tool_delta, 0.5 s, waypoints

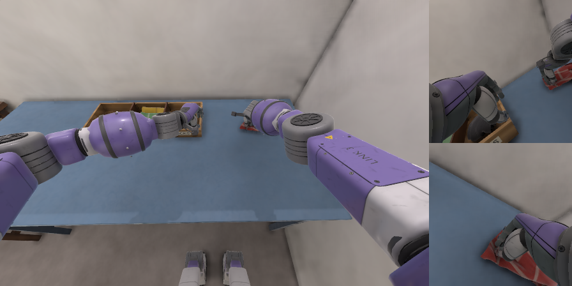R 178 586 555, 1 100 4, 28 -4 96, 1, tips 15 39 123, 21 55 125, 4 56 125, -13 51 122. L -67 452 450, 24 91 33, -17 37 -91, 31, tips 15 -24 124, 21 -70 126, 4 -70 125, -13 -70 122. Base. Head 0 54. Camera 600, 0 81 59, 100 0 0

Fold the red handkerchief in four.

R499463502501500472502t500498501i500500500m500500500r500499500 L500500500500500500499t500500500i500501500m500500500r500501500 B500500500 E500500
